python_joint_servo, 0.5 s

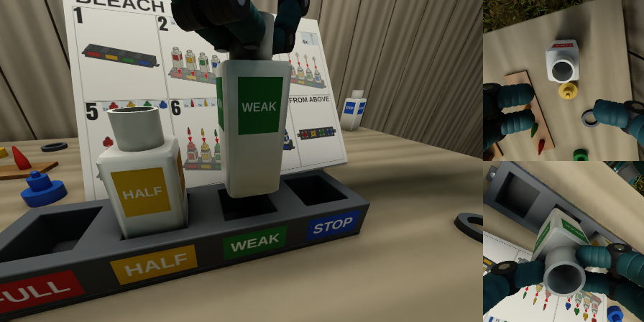R joints 137 50 -82 124 115 -77 -41, 328 -6 165, -3 4 -100, -79 61 5, 21, tips 0 -21 129, 12 17 131, -12 18 131. L joints 115 87 -84 46 -80 101 -19, 526 603 187, -3 0 -100, 100 -7 -3, 44, tips 0 31 129, 12 -30 130, -12 -30 130. Torso joints 390. Base. Head 0 25. Camera 188 1 148, 91 0 -42, 0 -100 0
right.servo_j([2.388, 0.867, -1.437, 2.157, 2.003, -1.352, -0.720])
right.gripper.move(0.021)
right.move_thumb(0.000, -0.021, 0.129)
right.move_index(0.012, 0.017, 0.131)
right.move_middle(-0.012, 0.018, 0.131)
left.servo_j([2.003, 1.526, -1.461, 0.803, -1.394, 1.759, -0.334])
left.gripper.move(0.044)
left.move_thumb(0.000, 0.031, 0.129)
left.move_index(0.012, -0.030, 0.130)
left.move_middle(-0.012, -0.030, 0.130)
torso.move(0.390)
base.move(0.000, 0.000, 0.000)
head.move(-0.001, 0.428)

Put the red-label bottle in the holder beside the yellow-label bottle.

right.servo_j([2.380, 0.856, -1.438, 2.155, 1.999, -1.341, -0.706])
right.gripper.move(0.006)
right.move_thumb(0.000, -0.014, 0.126)
right.move_index(0.012, 0.011, 0.128)
right.move_middle(-0.012, 0.011, 0.128)
left.move_thumb(0.000, 0.032, 0.129)
